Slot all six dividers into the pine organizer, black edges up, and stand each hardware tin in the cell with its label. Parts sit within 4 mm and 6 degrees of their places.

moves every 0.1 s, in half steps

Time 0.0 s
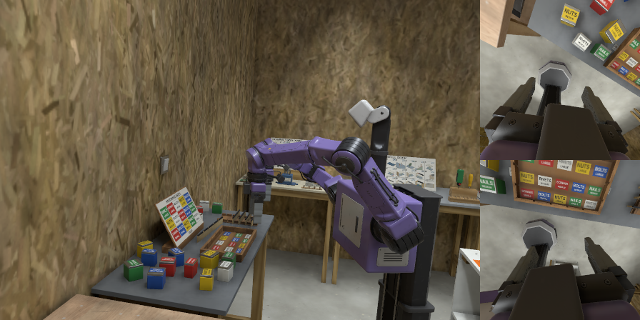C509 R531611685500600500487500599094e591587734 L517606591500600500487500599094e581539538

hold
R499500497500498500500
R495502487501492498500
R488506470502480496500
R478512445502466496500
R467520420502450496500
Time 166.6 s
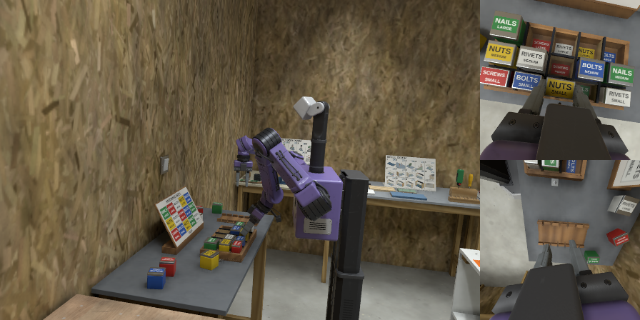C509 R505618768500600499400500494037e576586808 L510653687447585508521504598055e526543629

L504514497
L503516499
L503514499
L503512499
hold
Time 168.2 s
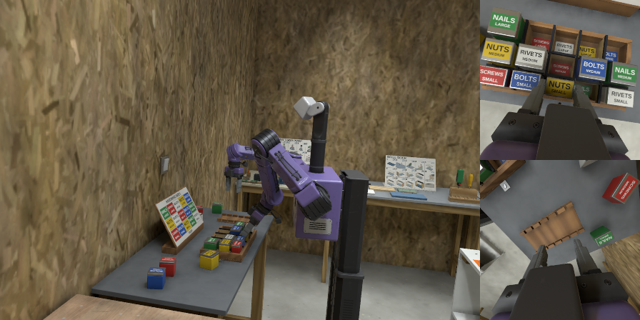C509 R493631785500600499418501558055e574587807 L510654687448585508521504598056e525544629

R434568592502600501500 L500462500500500500500
R434568592502600501500 L499460497500500500500
R434568592502600501500 L493468477498500495500
R434566592502598501500 L486474447498500486500
R436562587504594502500e436494481 L474478406496500476500e483508359
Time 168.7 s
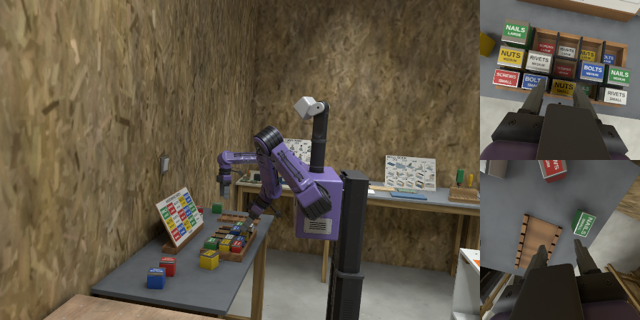C509 R480644803501600499471501596055e564584805 L509647683451587508521504598056e527541621

R441556578504586502500 L464480372495500469500e488526312
R451546561504570502500 L460478348494500462500e502546283
R463532544501552503500 L459478336493502459500e526562279
R478518527501532503500 L459476332492502456500e546574293
R489508515501518503500 L461476331492502456500e561580321
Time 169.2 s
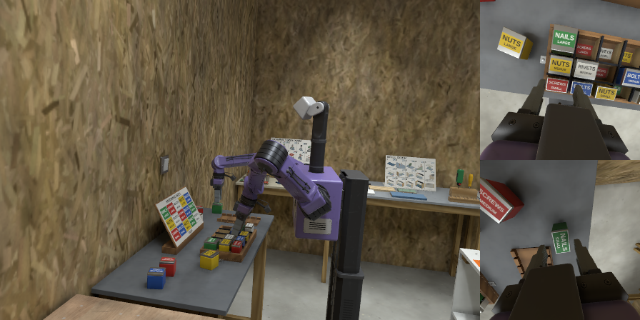C509 R472652814501600499511500599055e554584802 L501642653474597504523502597056e528549581

L463476336492500456500e565578354
L467478347493500459500e562570390
L472482373494500466500
L479486406495500473500
L487492443
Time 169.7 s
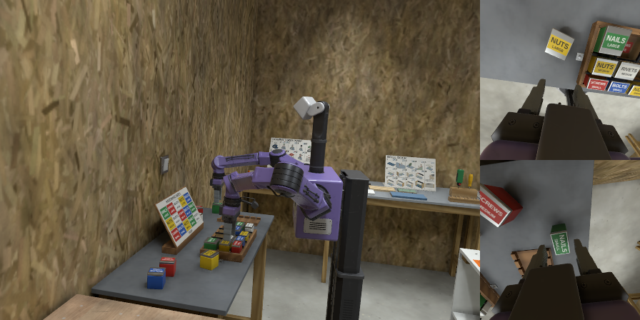C509 R472652814500600500514500599055e553584801 L495638628498600502523499597056e539562559

hold
L496498489497500496500
L498498495
hold
hold
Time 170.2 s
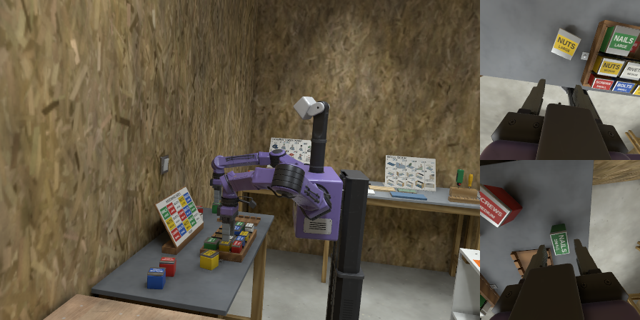C509 R472652814500600500514500599055e554584801 L494638625500600500524500597056e540563558

R500524500
R500544500500498500500 L500500500
R501550503
R499536502
R499520502
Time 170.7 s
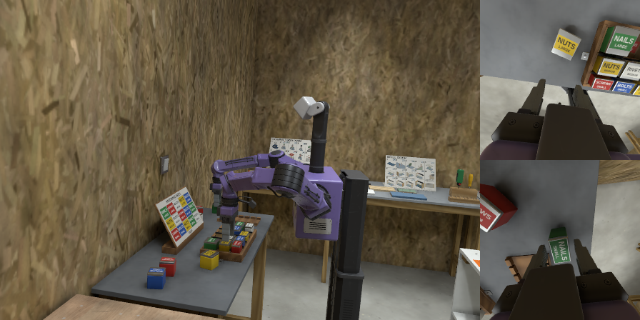C509 R472659814500600500513500599055e552586801 L494638625500600500523500597056e540563558

R500508500500500500471
hold
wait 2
R501496498
R501476498
R501448498
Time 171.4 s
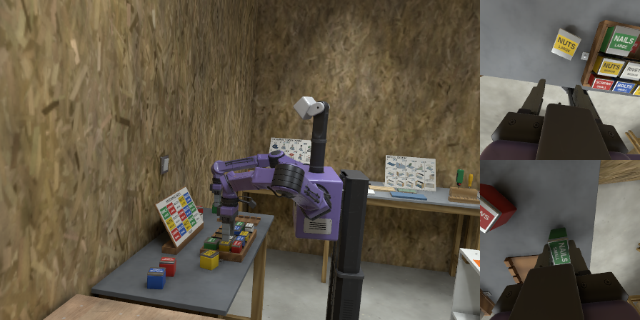C509 R472659814500600500513500599034e552586801 L494638625500600500523500597056e540563558

R502406496
R505374489500496500500
R513362464500486500500e527466504
R525370434500476500500
R538402398500462500500
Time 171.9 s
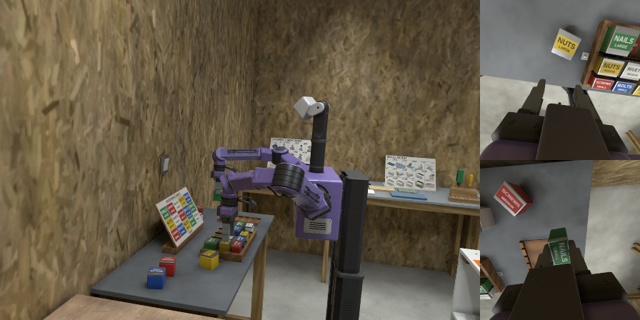C509 R473638810500600500507500600034e557580802 L494638625500600500523500597056e540563558

R551436371500450500500
R558468350499442497500
R561486341499440497500
R562496337499438497500e519504507
R563498335499438497500e507504503
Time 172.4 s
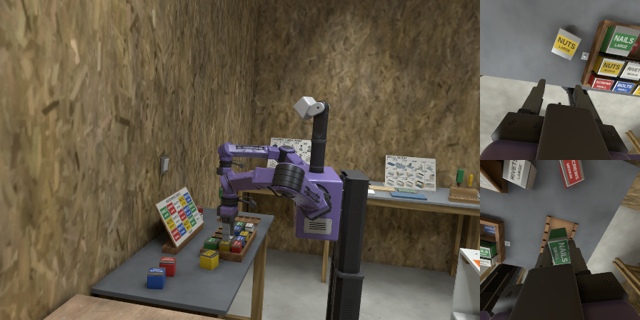C509 R482630786500600500476500597034e564579804 L494638625500600500523500597056e540563558

R563498335498438499500e496496498
R565500336498438499500
R565500336498436499500
R563500335498436499500
R563500335498436499500
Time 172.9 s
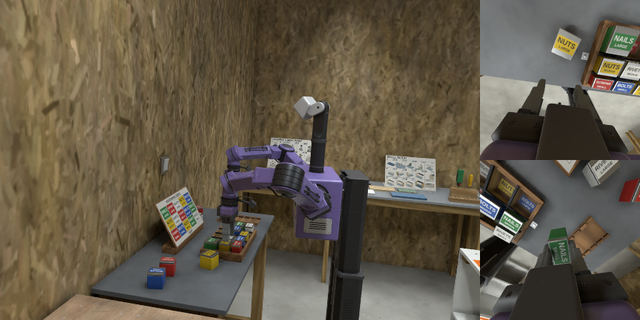C509 R495629751500600500435499576034e562576802 L494638625500600500523500597056e540563558

R563500335498438499500e439458460
R565500336498438499500
R565504336498438499500
R563514340498438499500
R560530347498442499500e408470418
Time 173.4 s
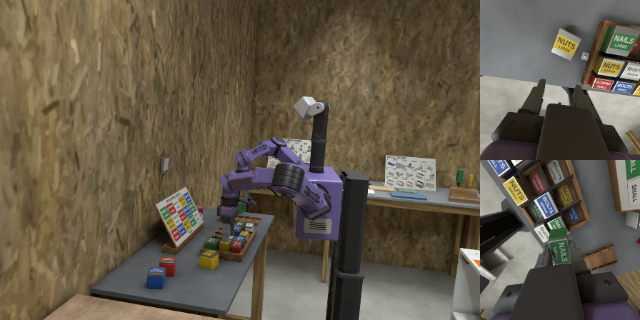C509 R507630720500600501410499543034e548566792 L494638625500600500523500597056e540563558

R549558375498452499500
R537582409498464499500
R523586447
R515574474
R507548490
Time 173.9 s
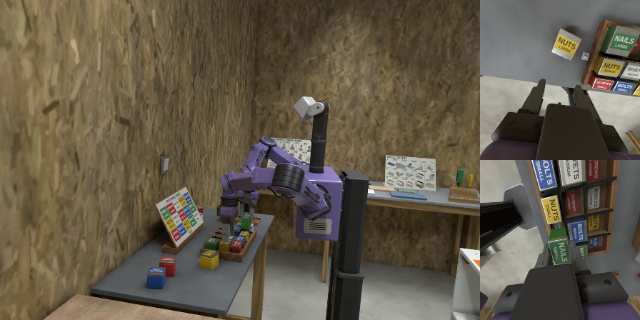C509 R513643702500600501402500522034e534566781 L494638625500600500523500597056e540563558

R504528495498498499500
hold
hold
hold
hold
R502504501501500503500
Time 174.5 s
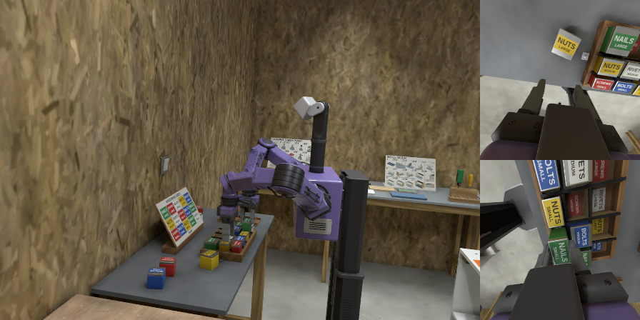C509 R514646702500600500402500521034e533568780 L494638625500600500523500597056e540563558

R503510499503500504500e493508497
R504520500504500506500
R504530500503500508500
R503536499
R503538499500500504508
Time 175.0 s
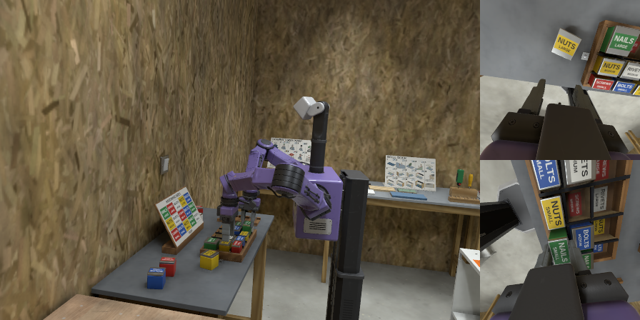C509 R514651702497600502402496521034e531570779 L494638625500600500523500597056e540563558

R503534499
R500530500
R500524500
R500518500
hold
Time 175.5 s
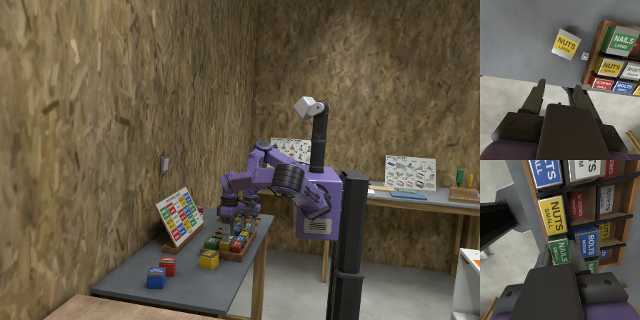C509 R514657702496600501402495521035e529572778 L494638625500600500523500597056e540563558

hold
hold
hold
R502500501501500498510
hold
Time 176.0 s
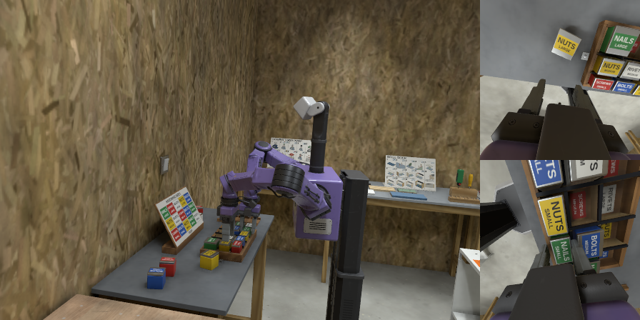C509 R514657702496600501402496521045e529572778 L494638625500600500523500597056e540563558

R500496500
R500488500500500500500
R500480500
R500470500499500502491
R500464500e512488508
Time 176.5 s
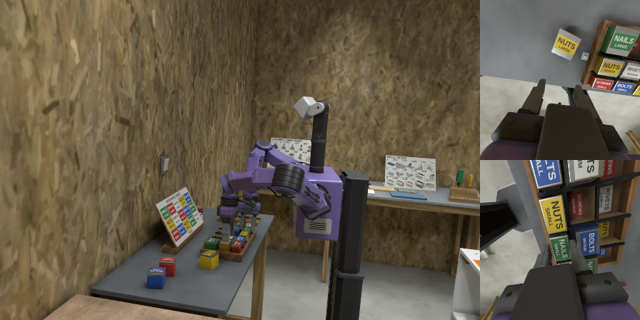C509 R514655702496600501402496521037e530571779 L494638625500600500523500597056e540563558

R500460500500500500500
R491464509500502500500
R477478529501508498500
R456490554501516498500
R435500584499526497500e542524556
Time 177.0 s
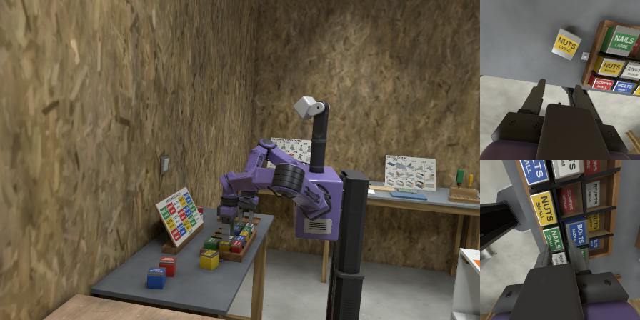C509 R510649706496600502403496525036e534569782 L494638625500600500523500597056e540563558

R417504609498532499529e553532565
R406506623498536499500e553534561
R401506632501538498500e548532552
R399506633501540498500e538530540
R398506635501540498500e528526529
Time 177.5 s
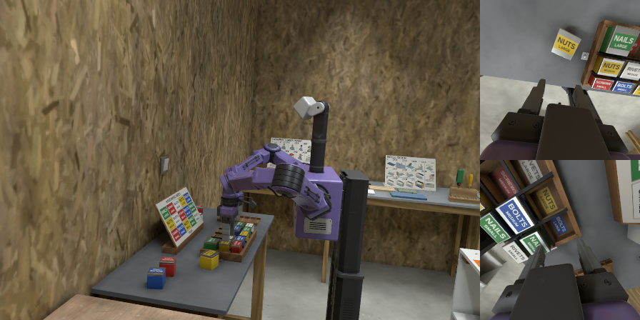C509 R492650730498600501412498548065e543575793 L494638625500600500523500597056e540563558

R396506634501540498500e519522520
R397506637500540500500e508518511
R398506635500540500500e496516503
R396506634500540500500e487516496
R396506634500540500500
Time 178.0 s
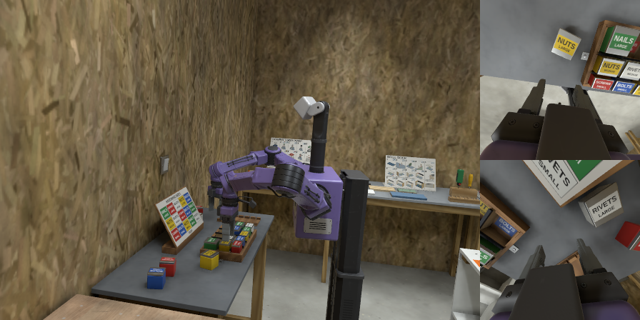C509 R472651757500600500429500570065e545579796 L494638625500600500523500597056e540563558

R396506634500540500500
R396504634502540501500
R398504629502540501500
R404504622502538501500
R416504606501532503500
